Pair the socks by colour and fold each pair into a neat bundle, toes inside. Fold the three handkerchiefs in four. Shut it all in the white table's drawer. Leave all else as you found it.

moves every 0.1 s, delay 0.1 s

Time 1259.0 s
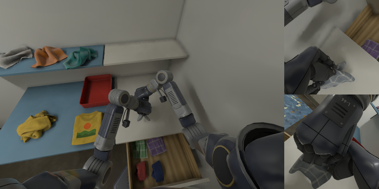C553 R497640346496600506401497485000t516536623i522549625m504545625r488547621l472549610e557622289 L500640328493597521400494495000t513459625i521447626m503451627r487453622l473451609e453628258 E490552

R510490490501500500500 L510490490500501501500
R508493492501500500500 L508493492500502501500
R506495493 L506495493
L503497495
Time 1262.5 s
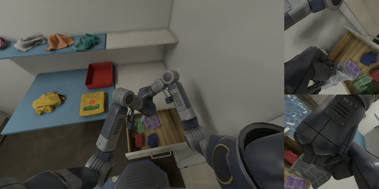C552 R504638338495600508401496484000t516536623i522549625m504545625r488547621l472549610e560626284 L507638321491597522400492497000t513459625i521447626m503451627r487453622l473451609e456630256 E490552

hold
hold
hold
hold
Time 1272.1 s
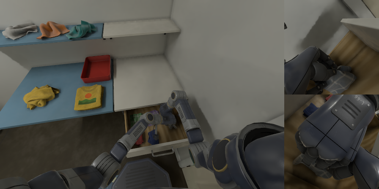C552 R548685345539591515410541484000t516536623i522549625m504545625r488547621l472549610e563631271 L551681328534591524407536497000t514459625i523447626m505450627r487453622l473451609e463629258 E490552

R493500498 L492501498
R494501498 L493501498
R495501499 L494501498
hold
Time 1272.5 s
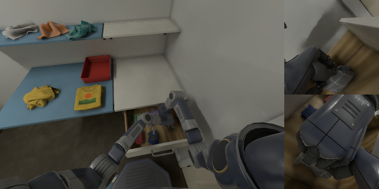C552 R546685345539591516410541484000t516536623i522549625m504545625r488547621l472549610e563631271 L548682327534591524407536497000t514459625i523447626m505450627r487453622l473451609e461630256 E490552

hold
hold
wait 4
R498501499 L497501498
R496502499 L494502498
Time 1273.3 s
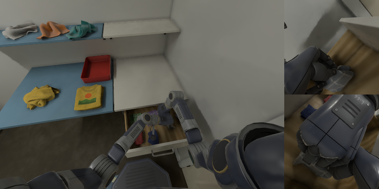C552 R545685345539591516410541485000t516536623i522549625m504545625r488547621l472549610e563631271 L548682327534591524407536497000t514459625i523447626m505450627r487453622l473451609e461630256 E490552

R493503498 L492503498499501500500
R492504498 L491504498
R491505498 L490505497500501500500
R490505497 L489505497
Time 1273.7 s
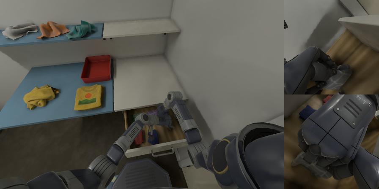C552 R543686345539591515410541485000t516536623i522549625m504545625r488547621l472549610e562631271 L545683327534591523407536498000t514459625i523447626m505450627r487453622l473451609e460630255 E490552

R491504497 L490505497500501500500
R491505498 L490506497500502500500
R491506498 L490507497
R492505498 L490507497
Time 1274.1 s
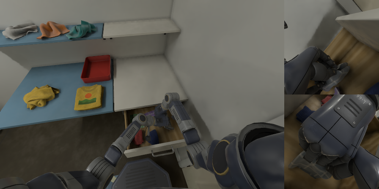C552 R540688344539591515410541485000t516536623i522549625m504545625r488547621l472549610e561631271 L542685326534591523407536499000t514459625i523447626m505450627r487453622l473451609e458631254 E490552

R492505498 L490507497500501500500
R492506498 L491507497
R492506498 L491508497500501500500t503477490i497512495m500509495
R493505498 L491508497t503476490i497513495
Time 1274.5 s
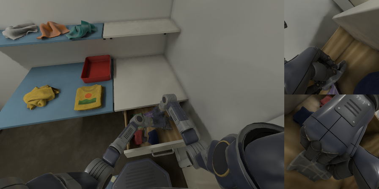C552 R536690344539591515410541485000t516536623i522549625m504545625r488547621l472549610e561631271 L537688325535591522407536501000t514459625i523447626m505450627r487453622l473451609e457632253 E490552

R493505498 L492508497500501500500t503475490m500510495
R493506498 L492509498t504474489i498514494
R493506499 L492509498
R494506499 L492509498t504473488i498515494
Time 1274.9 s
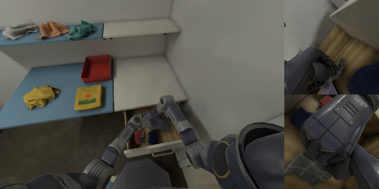C552 R533693343539591516410541484000t516537623i522549625m504545625r488547621l472549610e560632271 L534692324535591522407536502000t514459625i522447626m503450627r487453622l473451609e456632252 E490552

R494506499 L493510498t504472487i498515493
R494506498 L494509498t504471487i498516493m502511494
R494506498 L494509498t504470486i497516493
R495506499 L494509498
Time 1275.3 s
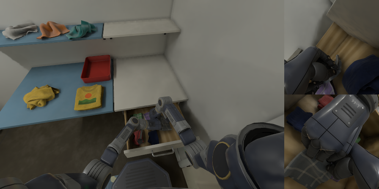C552 R530696342539591516410541485000t516537623i522550625m504545625r488547621l472549610e559631271 L531696324535591522407536502000t514459625i524448626m504450627r487453622l473451609e456632252 E490552

R496504500 L496507498t503469485
R497503499 L497505498t505467483i498518491m497512493
L498503498t505463480i498521490m497513492
Lt506460477i499523489m498514492
